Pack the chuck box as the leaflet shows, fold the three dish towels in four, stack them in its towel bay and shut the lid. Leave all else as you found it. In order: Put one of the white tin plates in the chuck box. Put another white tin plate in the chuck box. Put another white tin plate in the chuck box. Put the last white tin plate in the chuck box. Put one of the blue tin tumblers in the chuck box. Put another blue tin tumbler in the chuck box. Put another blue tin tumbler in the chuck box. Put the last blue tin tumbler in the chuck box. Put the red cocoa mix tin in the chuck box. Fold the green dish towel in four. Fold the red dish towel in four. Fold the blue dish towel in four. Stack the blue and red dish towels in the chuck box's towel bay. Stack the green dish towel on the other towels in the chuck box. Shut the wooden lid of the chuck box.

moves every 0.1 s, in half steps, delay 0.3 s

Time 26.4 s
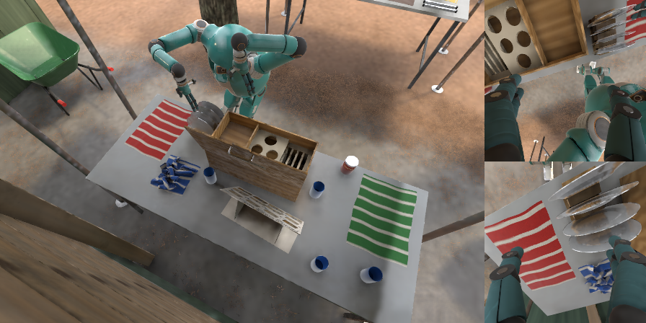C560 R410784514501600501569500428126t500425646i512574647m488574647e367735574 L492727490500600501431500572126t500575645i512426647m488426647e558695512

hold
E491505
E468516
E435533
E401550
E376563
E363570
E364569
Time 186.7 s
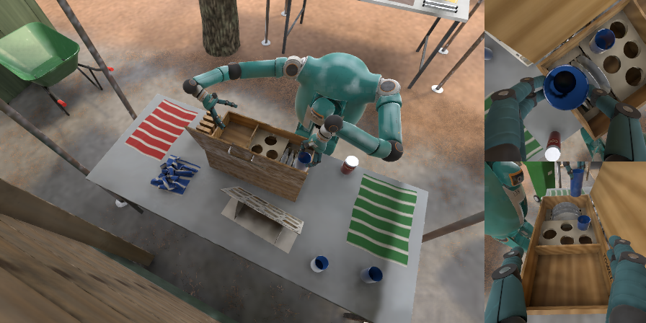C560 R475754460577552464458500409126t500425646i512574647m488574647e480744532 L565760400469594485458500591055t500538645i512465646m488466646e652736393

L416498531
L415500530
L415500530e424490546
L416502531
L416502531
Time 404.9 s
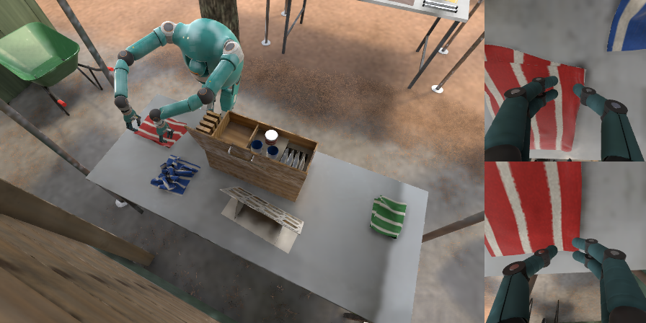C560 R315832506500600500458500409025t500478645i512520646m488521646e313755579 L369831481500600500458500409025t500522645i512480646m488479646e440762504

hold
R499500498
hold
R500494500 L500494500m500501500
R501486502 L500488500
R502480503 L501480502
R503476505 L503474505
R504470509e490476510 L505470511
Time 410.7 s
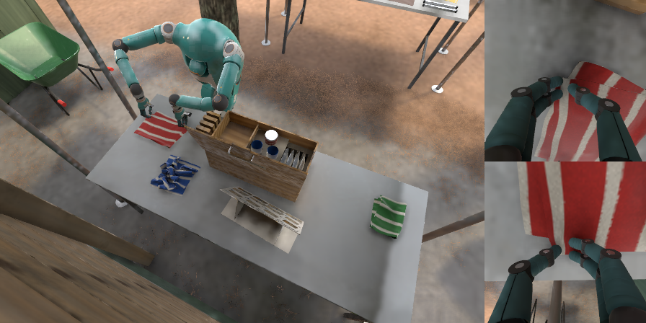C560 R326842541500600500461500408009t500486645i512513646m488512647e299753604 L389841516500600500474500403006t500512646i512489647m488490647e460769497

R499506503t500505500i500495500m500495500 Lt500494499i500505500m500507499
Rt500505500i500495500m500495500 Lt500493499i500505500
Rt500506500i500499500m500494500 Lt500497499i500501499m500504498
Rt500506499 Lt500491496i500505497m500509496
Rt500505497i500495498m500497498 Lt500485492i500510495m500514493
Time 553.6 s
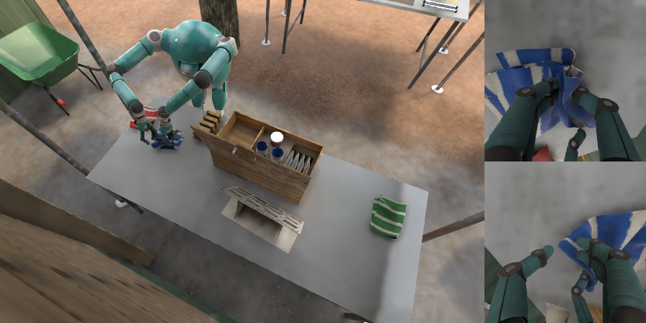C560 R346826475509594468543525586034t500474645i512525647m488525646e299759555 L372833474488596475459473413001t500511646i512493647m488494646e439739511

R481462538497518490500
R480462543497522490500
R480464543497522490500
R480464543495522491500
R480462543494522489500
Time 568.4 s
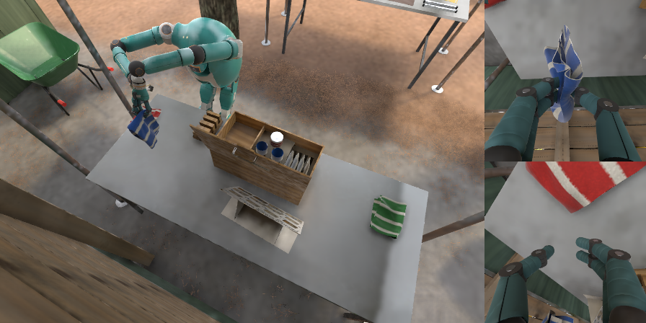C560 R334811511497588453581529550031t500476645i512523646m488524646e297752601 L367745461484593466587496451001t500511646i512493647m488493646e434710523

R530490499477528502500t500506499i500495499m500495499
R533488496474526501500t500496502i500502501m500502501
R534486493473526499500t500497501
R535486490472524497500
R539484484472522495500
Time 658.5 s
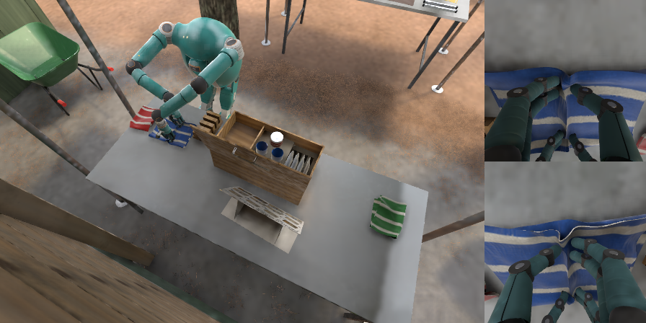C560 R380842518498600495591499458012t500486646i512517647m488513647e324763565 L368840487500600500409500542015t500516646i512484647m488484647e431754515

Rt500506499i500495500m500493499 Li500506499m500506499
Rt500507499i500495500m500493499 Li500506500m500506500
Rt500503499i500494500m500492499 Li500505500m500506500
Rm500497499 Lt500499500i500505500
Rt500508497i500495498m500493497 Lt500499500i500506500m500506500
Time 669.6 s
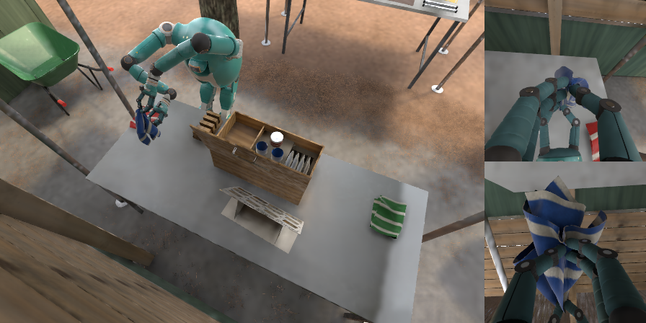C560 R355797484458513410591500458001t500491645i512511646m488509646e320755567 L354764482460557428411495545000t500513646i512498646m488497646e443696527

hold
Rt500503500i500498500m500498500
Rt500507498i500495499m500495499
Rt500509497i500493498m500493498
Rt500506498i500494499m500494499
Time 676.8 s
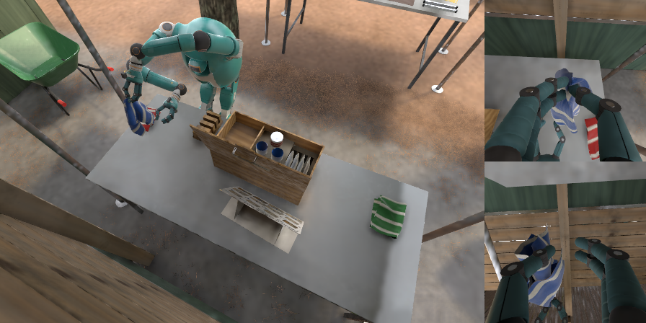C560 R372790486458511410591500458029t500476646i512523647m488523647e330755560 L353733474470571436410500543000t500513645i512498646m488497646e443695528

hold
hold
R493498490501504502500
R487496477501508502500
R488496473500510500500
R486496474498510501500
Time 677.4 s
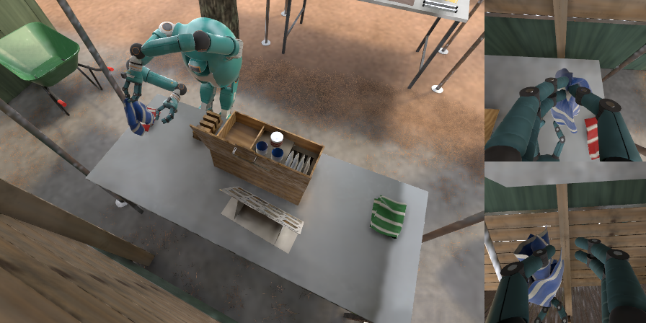C560 R372790486458511410591500458029t500476646i512523647m488523647e330755560 L353733474470571436410500543000t500513645i512498646m488497646e443695528

R484496474498510501500
R486496474500510500500
R487494475500510500500e514494492
R485492476500508500500
R486490478498506501500
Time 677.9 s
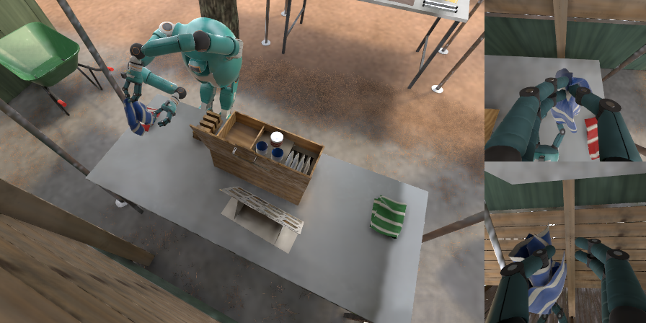C560 R368789480450510414587501450029t500476646i512523647m488523647e333755558 L353733474470571436410500543000t500513645i512498646m488497646e443695528

R485486481498506501500
R486480484498506501500
R491474489496504502500
R494472496
R496472500498500501500
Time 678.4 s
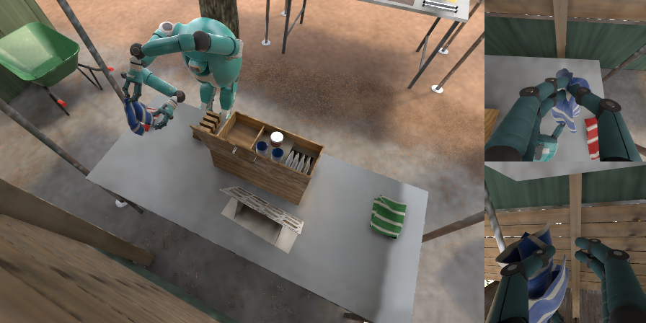C560 R364786474444509418583500444029t500476646i512523647m488523647e336754557 L353733474470571436410500543000t500513645i512498646m488497646e443695528

R498482501
hold
hold
hold
hold
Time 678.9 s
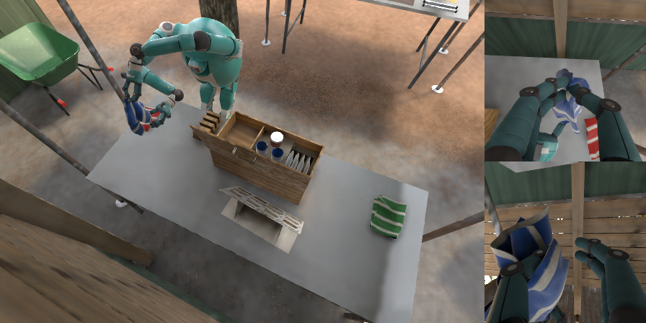C560 R362780472443507418582500442029t500476646i512523647m488523647e335752557 L353733474470571436410500543000t500513645i512498646m488497646e443695528

hold
hold
hold
hold
hold
hold
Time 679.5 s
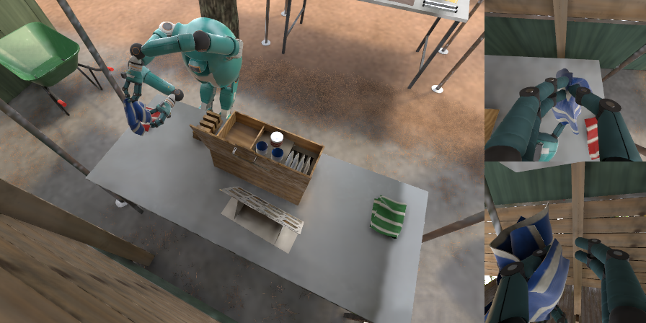C560 R362780472442507418582500442029t500476646i512523647m488523647e335751557 L353733474470571436410500543000t500513645i512498646m488497646e443695528

hold
R500498504t500505500i500495500m500495500
R498494510
Rt500505500i500495500m500495500
Rt500505500i500495500m500494500
Rt500505500i500495500m500494500
Rt500505500i500495500m500494500
Rt500505500i500495500m500494500
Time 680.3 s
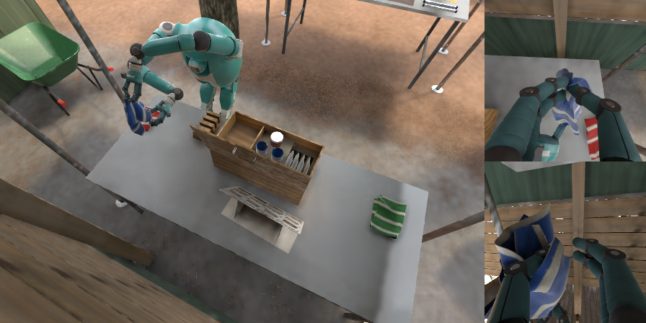C560 R362779473443507418582500442021t500481646i512519647m488518647e334751557 L353733474470571436410500543000t500513645i512498646m488497646e443695528

Rt500505500i500495500m500494500
Rt500505500i500495500m500494500
Rt500505500i500494500m500494500
Rt500505500i500494500m500494500
Rt500505500i500494500m500494500
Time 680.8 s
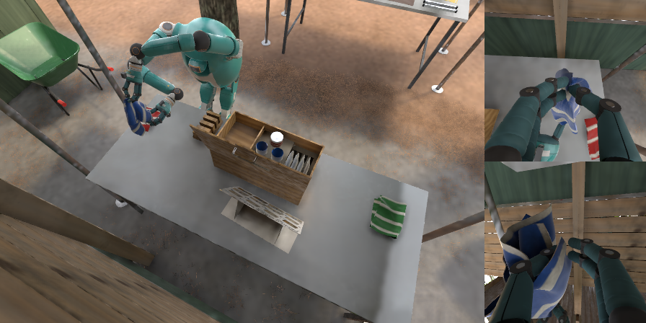C560 R362779473442507419582500442006t500488646i512512647m488510647e334751557 L353733474470571436410500543000t500513645i512498646m488497646e443695528

Rt500505500i500494500m500494500
Rt500506500i500494500m500495499
Rt500511495i500493497m500489495
Rt500522488i500484492m500480490
Rt500531479i500477486m500473484
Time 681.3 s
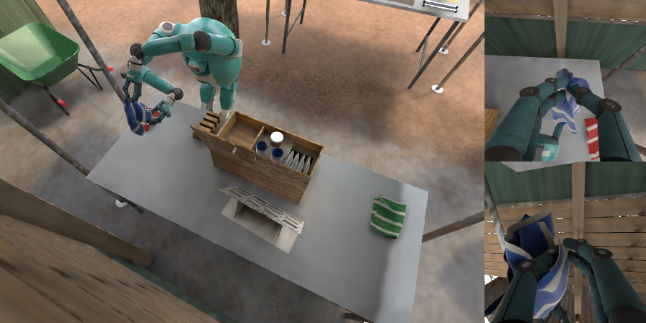C560 R362779473442507418582500442000t500493647i512504647m488505648e334751557 L353733474470571436410500543000t500513645i512498646m488497646e443695528

Rm500473484
hold
Rt500526482
hold
hold
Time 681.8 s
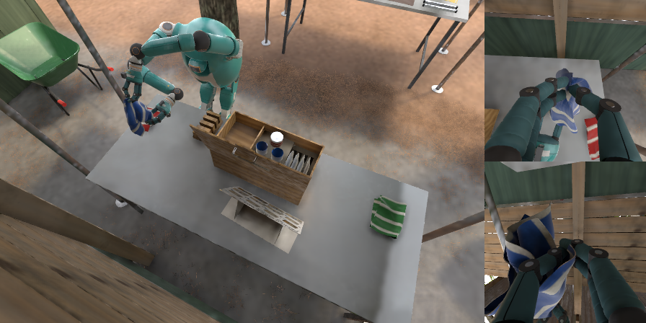C560 R362779473442507418582500442000t500498645i512499646m488502647e334751557 L353733474470571436410500543000t500513645i512498646m488497646e443695528

hold
R500500500500498500500m500477486
Rt500516489i500490493m500486491
Rt500497498i500507499m500504497
Rt500483501i500515501m500514499
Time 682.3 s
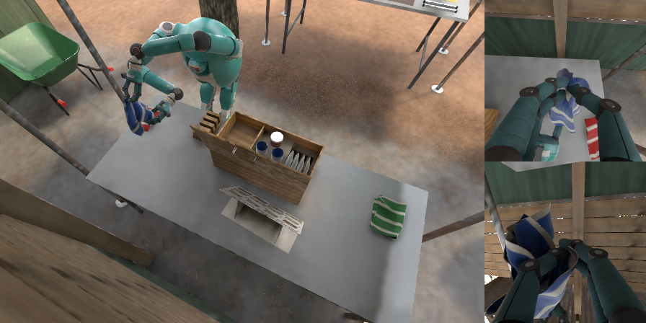C560 R362779473442507418582500442000t500499644i512499645m488501647e334751557 L353733474470571436410500543000t500513645i512498646m488497646e443695528

Rt500480502i500517501m500517500
Rt500479503i500516502m500517501
Rt500491501m500509501
Rt500498500m500503500
Rt500502500m500499500
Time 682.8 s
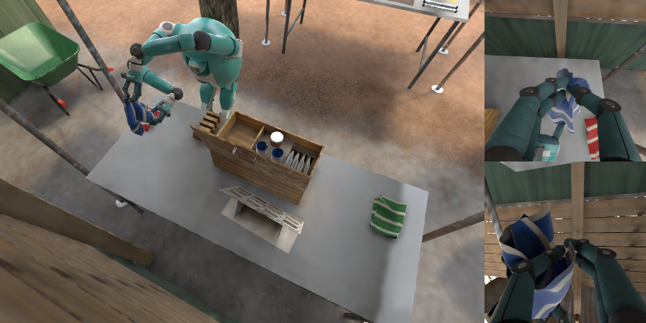C560 R362779473443507418582500443006t500487645i512510645m488512646e334751558 L353733474470571436410500543000t500513645i512498646m488497646e443695528

hold
hold
hold
R506502508
R510502517
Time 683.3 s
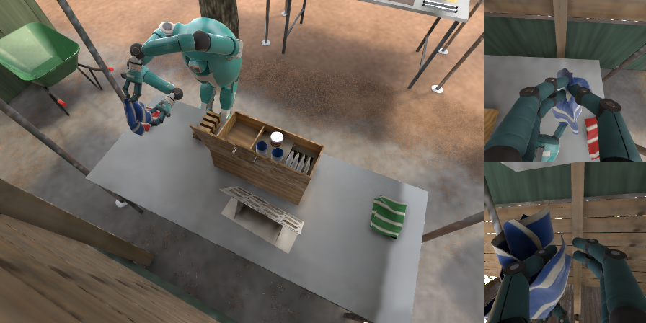C560 R362779473443507418582500443023t500480646i512519646m488520646e334751558 L353733474470571436410500543000t500513645i512498646m488497646e443695528

R514504520e505496498
R513504518
R509502511
hold
hold
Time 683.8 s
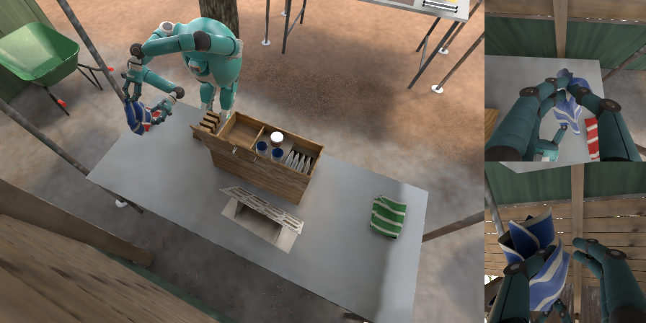C560 R364779477443507418582500443022t500480646i512519646m488519646e334751557 L353733474470571436410500543000t500513645i512498646m488497646e443695528

hold
hold
hold
hold
hold
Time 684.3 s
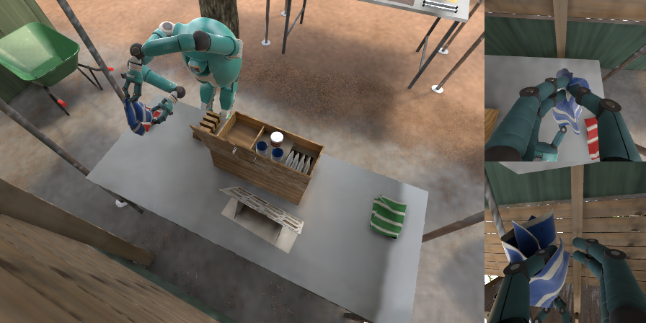C560 R364780478443507418582500443022t500480646i512519646m488519646e334751557 L353733474470571436410500543000t500513645i512498646m488497646e443695528

hold
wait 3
R498500501500502500500t500505500i500496500m500495500
R496500500
Rt500505500i500496500
R497500499t500505500i500496500m500495500
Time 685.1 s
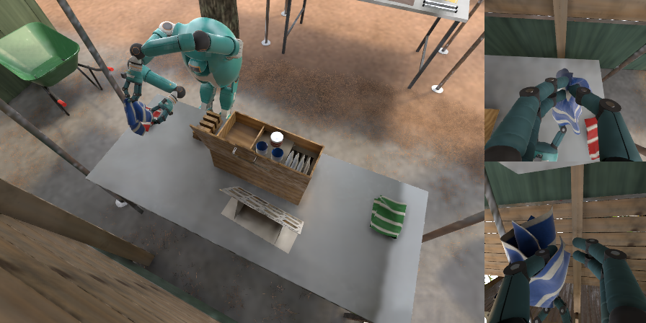C560 R364780478443507418582500443022t500480646i512519646m488519646e334751557 L353733474470571436410500543000t500513645i512498646m488497646e443695528

Rt500505500i500496500m500495500
Rt500505500i500496500m500495500
Rt500505500i500495500m500495500
Rt500505500i500495500m500495500
Rt500505500i500495500m500495500
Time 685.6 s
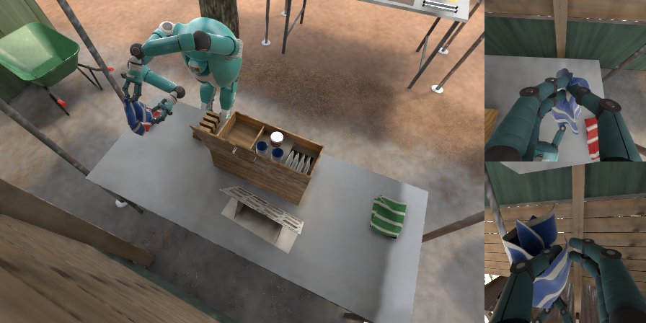C560 R364780478443507418582500442007t500488646i512513646m488512647e334751557 L353733474470571436410500543000t500513645i512498646m488497646e443695528

Rt500505500i500495500m500495500
Rt500505500i500495500m500495500
Rt500506500i500495500m500494500
Rt500502499i500494500m500493499
Rt500506498i500496499m500495498
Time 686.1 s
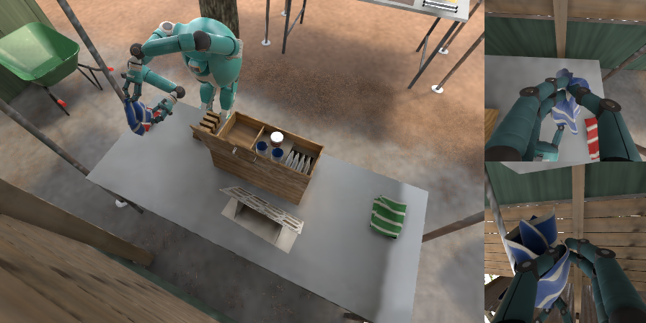C560 R364780478443507418582500442000t500493647i512507647m488507648e334751557 L353733474470571436410500543000t500513645i512498646m488497646e443695528

Rt500518491i500487494m500485493
Rt500529484i500480489m500478488
Rt500533478i500475485m500473484
Ri500476486
hold
Rm500474485
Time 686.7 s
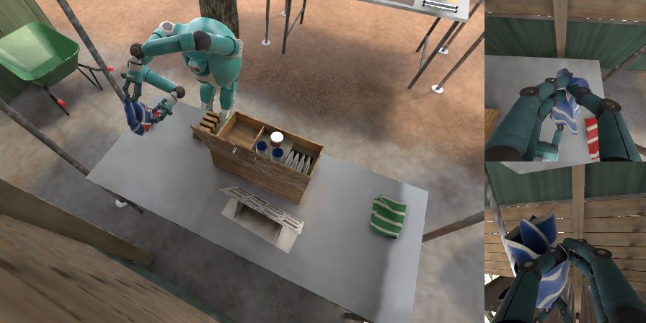C560 R364780478443507418582500442000t500495647i512505647m488506648e334751557 L353733474470571436410500543000t500513645i512498646m488497646e443695528

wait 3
R504492514513496505500 L508506490502498499500
R506484528527492510500 L519514478505498498500
R508480532533492514500 L522516472505500498500
R508482532533492514500 L521516473505500498500
R507480530532492512500 L521516473505500498500
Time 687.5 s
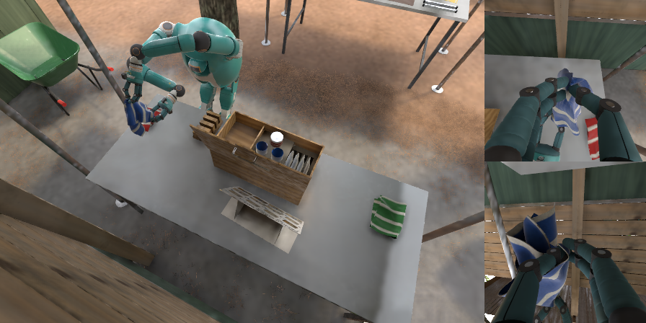C560 R364779480444511418583506444000t500495647i512504647m488505648e334750558 L354734472471572437409500542000t500513645i512498646m488497646e443695528

R504480529532492512500 L521516475505500498500
R499478527533492514500 L522520477505500498500
R496474524533490514500 L521520479505500498500
R490470522533490514500 L520522482505500498500
R483468521531490514500e483448525 L523524483505500498500
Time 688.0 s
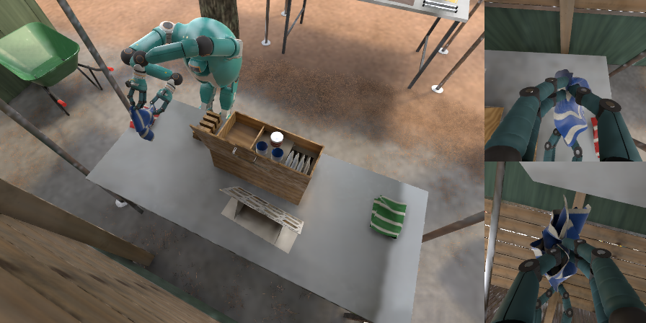C560 R366774488448529419585531457000t500495647i512503647m488505648e329739561 L360739465472576441409500542000t500513645i512498646m488497646e446698523

R476466515530488517500 L524526485505500498500
R473464512530488517500 L523526487
R470462511530488517500 L522526490503500497500e516502493
R467460511529486515500 L522526490505500498500e512502492
R466460511527486516500 L522526490505500498500
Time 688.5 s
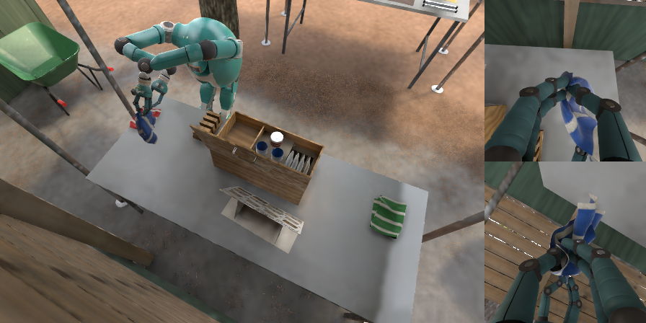C560 R362766493451544425582554479000t500495647i512502646m488505648e324726567 L366745461474579445409500542000t500513645i512498646m488497646e450701519

R467462511527488516500 L522526490505500498500
R481478507518492510500i500480488 L513516494
R494492501506498504500
hold
hold
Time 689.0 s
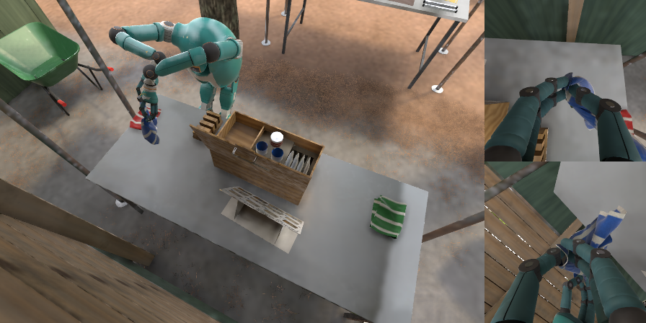C560 R353756496452555432574567503000t500496647i512501646m488505648e319716577 L372752458476582448409500543000t500513645i512498646m488497646e454702516

hold
Li500511494
Lt500490495i500504497m500504497
Lt500504499i500488500m500488500
Lt500514500i500479500m500479500
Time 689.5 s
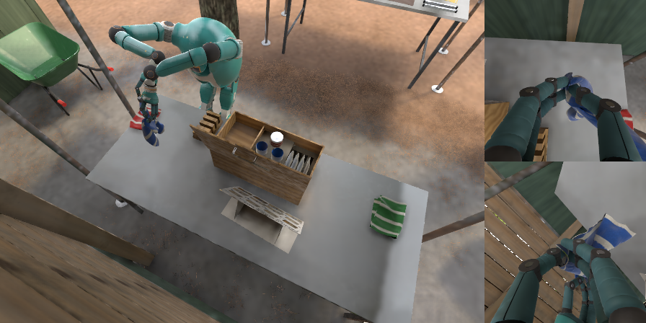C560 R353756496452556432573568504000t500496647i512501646m488505648e319715577 L372752458476582448409500543000t500513645i512498646m488497646e455702516

Lt500517501i500476501m500476501
Lt500514501
Lt500506500
hold
Li500499500m500499500
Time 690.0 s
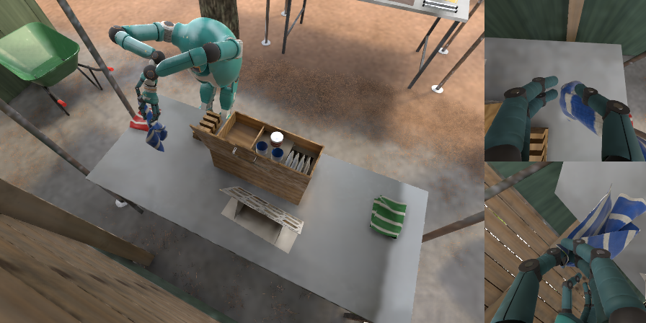C560 R353756496452556432573568504000t500496647i512501646m488505648e319715577 L372752458476582448409500543031t500526645i512478647m488478646e455702516

hold
hold
hold
hold
hold
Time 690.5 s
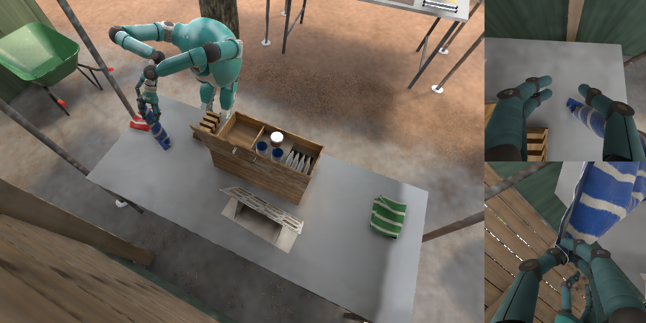C560 R353756496452556432573568504000t500496647i512501646m488505648e319715577 L372752458476582448409500543040t500529645i512472647m488472647e455702516

hold
hold
hold
hold
hold
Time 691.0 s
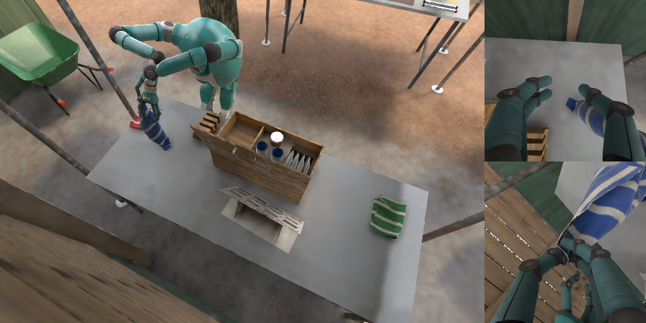C560 R353756496452556432573568504000t500496647i512501646m488505648e319715577 L372752458476582448409500543040t500529645i512472647m488472647e455702516

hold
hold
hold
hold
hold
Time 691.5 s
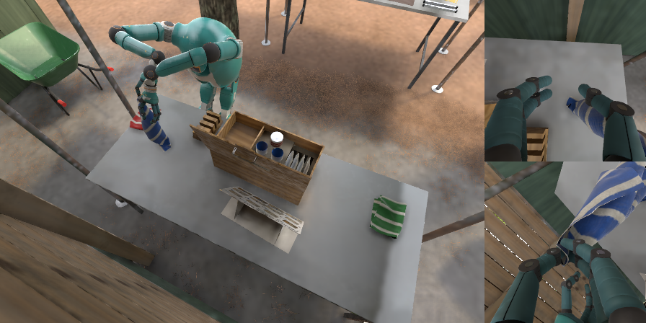C560 R353756496452556432573568504000t500496647i512501646m488505648e319715577 L372752458476582448409500543040t500529645i512472647m488472647e455702516

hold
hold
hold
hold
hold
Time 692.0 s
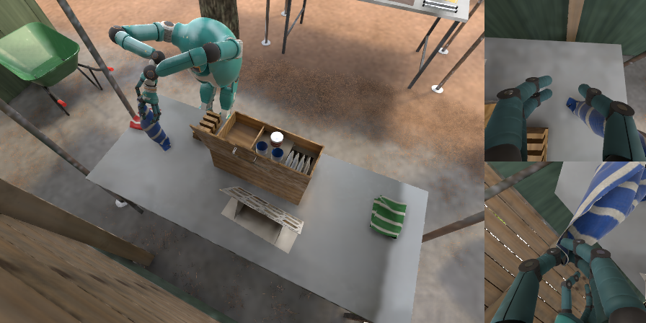C560 R353756496452556432573568504000t500496647i512501646m488505648e319715577 L372752458476582448409500543040t500529645i512472647m488472647e455702516

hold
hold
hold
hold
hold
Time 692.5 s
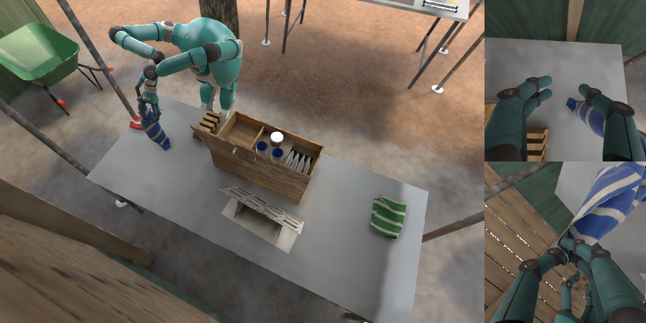C560 R353756496452556432573568504000t500496647i512501646m488505648e319715577 L372752458476582448409500543040t500529645i512472647m488472647e455702516

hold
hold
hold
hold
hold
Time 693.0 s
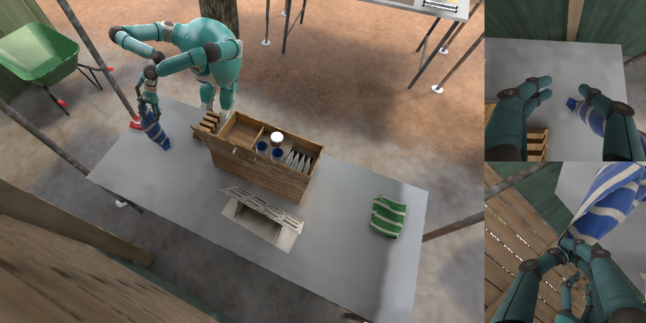C560 R353756496452556432573568504000t500496647i512501646m488505648e319715577 L372752458476582448409500543040t500529645i512472647m488472647e455702516

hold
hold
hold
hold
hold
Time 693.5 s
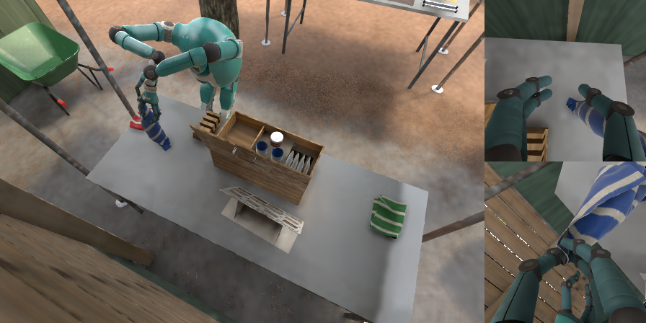C560 R353756496452556432573568504000t500496647i512501646m488505648e319715577 L372752458476582448409500543040t500529645i512472647m488472647e455702516

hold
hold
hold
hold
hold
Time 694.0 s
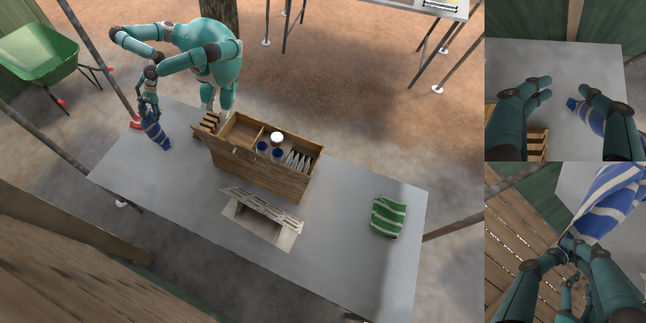C560 R353756496452556432573568504000t500496647i512501646m488505648e319715577 L372752458476582448409500543040t500529645i512472647m488472647e455702516

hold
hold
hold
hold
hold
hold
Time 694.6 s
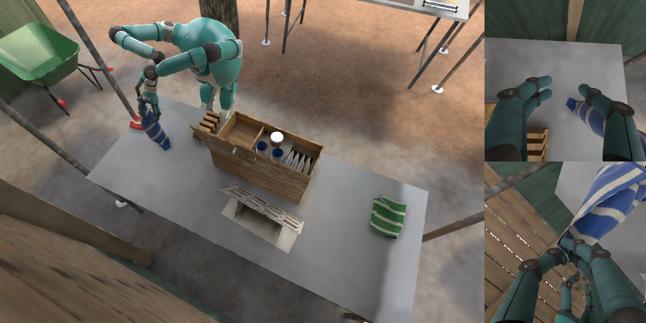C560 R353756496452556432573568504000t500496647i512501646m488505648e319715577 L372752458476582448409500543040t500529645i512472647m488472647e455702516

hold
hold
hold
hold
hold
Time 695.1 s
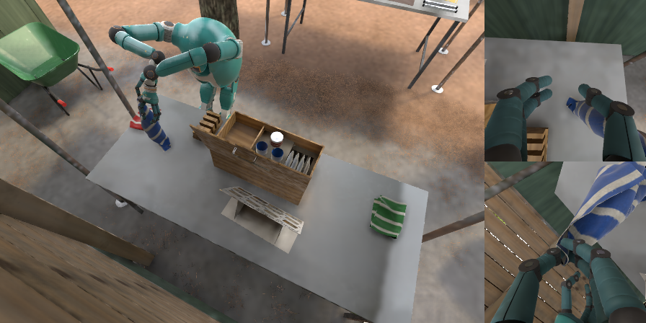C560 R353756496452556432573568504000t500496647i512501646m488505648e319715577 L372752458476582448409500543040t500529645i512472647m488472647e455702516

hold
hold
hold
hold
L513520518495506502500t500498500i500502500m500502500
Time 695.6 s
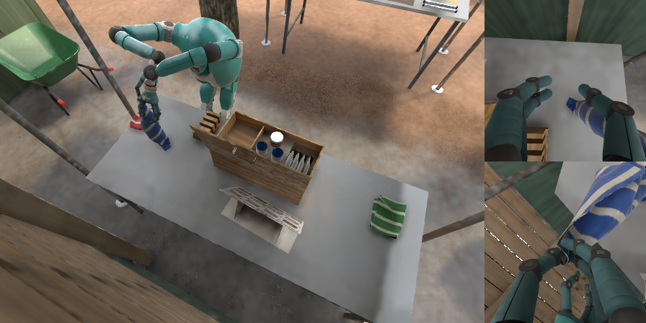C560 R353756496452556432573568504000t500496647i512501646m488505648e319715577 L372752458476582448409500543040t500529645i512472647m488472647e455702516

L525542539490512507500t500494499i500505499m500505499
L531548549488516508500t500498500i500502500m500502500
L532548551490518507500t500493499i500506499m500506499
L531550549490516507500t500502500i500499500m500499500
R500500500 L529552548490516507500
L527552549490518507500t500503501e535502495
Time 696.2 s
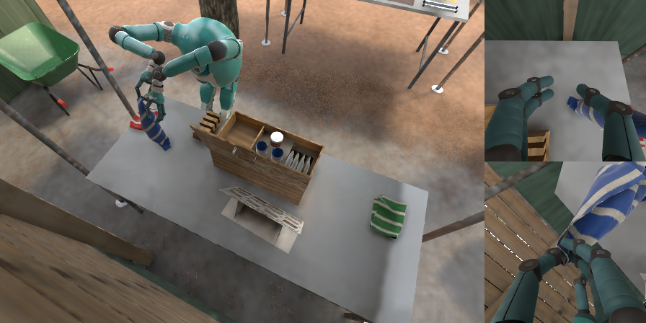C560 R353756496452556432573568504000t500496647i512501646m488505648e319715577 L376759464469577445413500549033t500526645i512475646m488475646e464699515

L523552551490518507500e529508491
L516550554490518507500e520518486
L505550555489520505500
L496550554488520503500
L487546554488520503500
